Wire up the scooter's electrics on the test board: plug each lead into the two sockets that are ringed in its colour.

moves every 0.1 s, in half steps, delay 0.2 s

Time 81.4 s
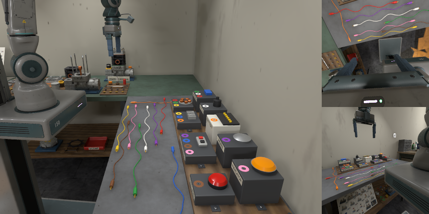C522 R446542521499600500490500401110e384449469

hold
B501500505
B503500519
B506500539
R500500502 B508500557
B510501566
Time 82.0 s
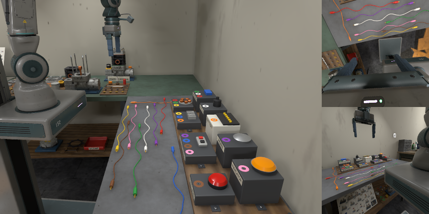C522 R444542525499600500494500400110e384449470

R498500502 B510501568
B510501562
B508500550
B505500532
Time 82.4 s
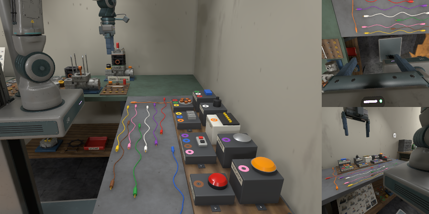C522 R435542539499600500513500401110e387449474

R502500498 B502500514
hold
R502500498
hold
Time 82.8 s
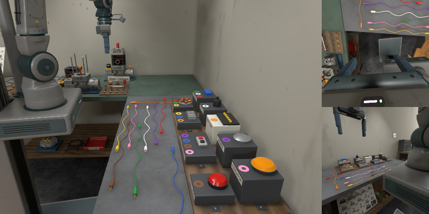C522 R432542544499600500519500402110e388449476

hold
hold
hold
R500506500
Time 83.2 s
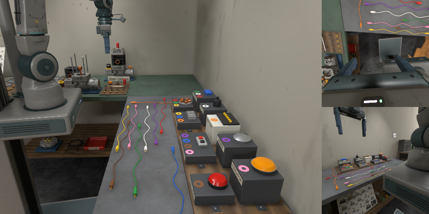C522 R433542543499600500518500402110e388449476

R500516500e500516500
R500526500e500530500
R500536500e498542498
R500544500e500544500
R500554498e502546502
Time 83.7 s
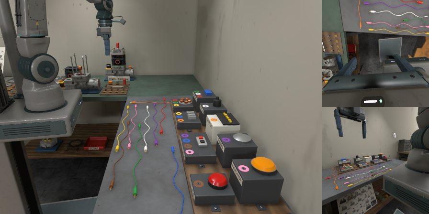C522 R433546544499600500518500402110e388454476

R500556500e502544502
R500550500e502544502
R500544500e500544500
R500542500e500544500
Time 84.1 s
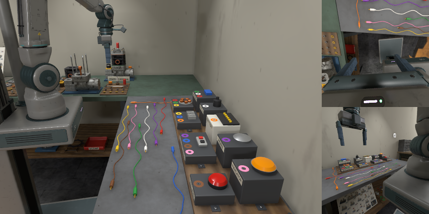C522 R433557543499600500518500402110e388463476

R500542500e498544498
R500544500e500544500
R500542500e500544498
R500544500e500544500
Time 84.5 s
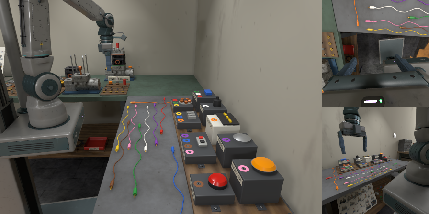C522 R433566544499600500518500402110e388472476

R500544498e500544500
R498544500e498544500
R500542500e500544500
R500544500e500544500
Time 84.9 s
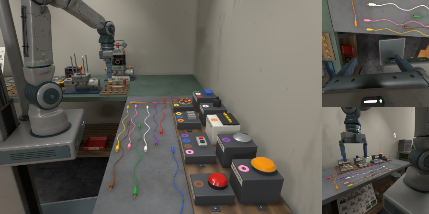C522 R432575543499600500518500402110e388481476

R502544500e500544500
R500542500e500544500
R500542500e500544500
R500542498e500544498
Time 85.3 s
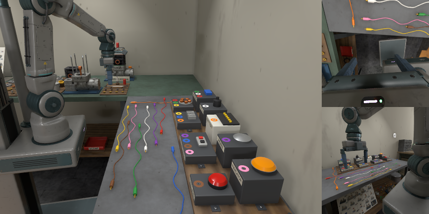C522 R433584544499600500518500402110e388490476

R500544498e500544500
R500542500e500544500
R498540502e498544500
R500534500e496544497
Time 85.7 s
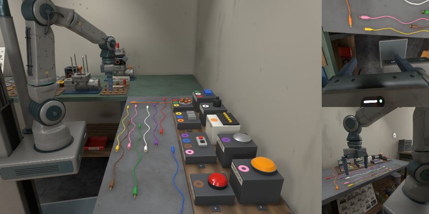C522 R433593543499600500518500402110e388499476

R500524500e497534495
R500512500e498518498
hold
hold
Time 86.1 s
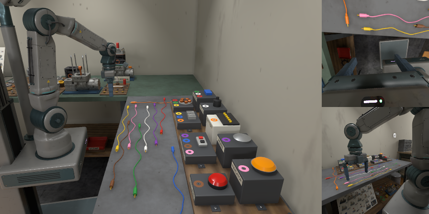C522 R432599544499600500518500402110e388506476

R508502485500506502460
R518504468499512506460
R536504440501522510460
R552506416500532514460
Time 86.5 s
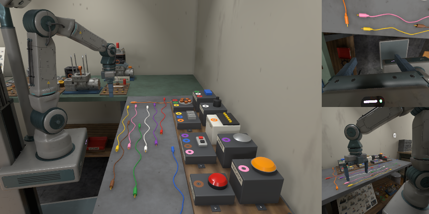C522 R433599542498600500516500401086e388506475

R562508399500538518460
R567508392499542520488
R569508392502542518500
R567506390504542519500
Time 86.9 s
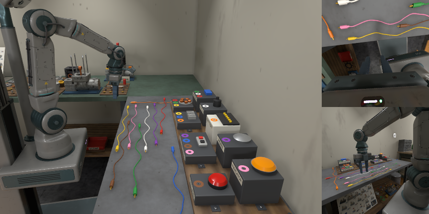C522 R444600525488599501494500400028e390506473

R565508392504542519500
R567508392506542517500
R567508394508540517500
R567508392508540515500
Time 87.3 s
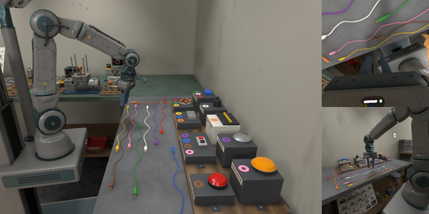C522 R458602503476597509464500407028e397507474

R567508392508542515500
R567508392510542515500
R567508394512542514500
R569508394513542512500
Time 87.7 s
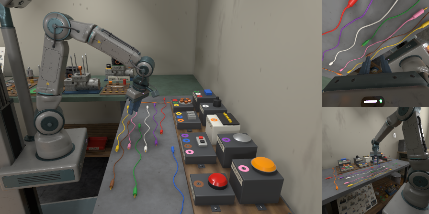C522 R472603481470592524438500421028e412510474

R567506394513542512500
R567506392515542512500
R567508394517542510500
R567508394517542508500
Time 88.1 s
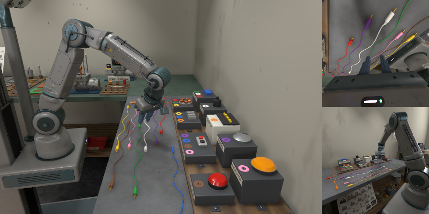C522 R486604460471587541418500443028e431519468

R568510398517542506500
R570514403518542504500
R568524418518542504500
R565532438518540502500
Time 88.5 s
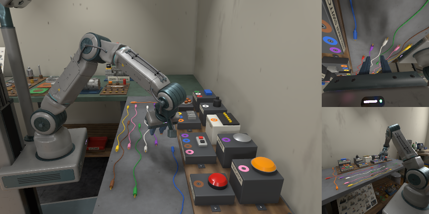C522 R500606438481579558405500469028e447532454

R551536469514532502500
R533532492510524499500
R517520506
hold
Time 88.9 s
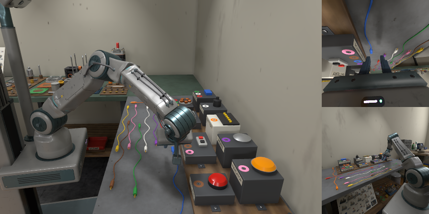C522 R511612427495572570400499494028e453542444

hold
hold
hold
hold
